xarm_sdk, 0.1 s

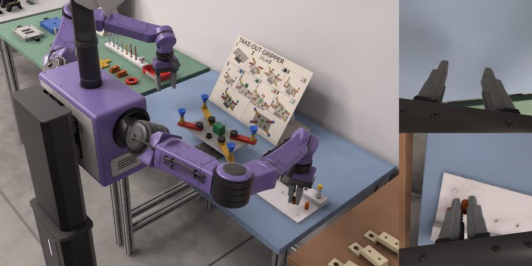R 436 -492 907, 0 0 -100, -43 90 0, 12. L 504 241 971, 0 0 -100, -94 34 0, 52. Base. Camera -562 -1171 1938, 55 62 -56, 75 -66 1
right.set_servo_cartesian([436.0, -492.5, 907.2, -179.8, 0.2, -154.7])
right.set_gripper_position(105)
left.set_servo_cartesian([503.8, 240.8, 971.0, -179.8, 0.1, -109.9])
left.set_gripper_position(471)
base.move(0.0, 0.0, 0.0)

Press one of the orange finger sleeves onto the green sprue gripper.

right.set_servo_cartesian([443.2, -431.1, 931.0, -179.8, 0.2, -145.2])
right.set_gripper_position(3)
left.set_servo_cartesian([504.2, 241.5, 970.6, -179.8, 0.0, -109.9])
base.move(0.2, 0.1, 0.0)
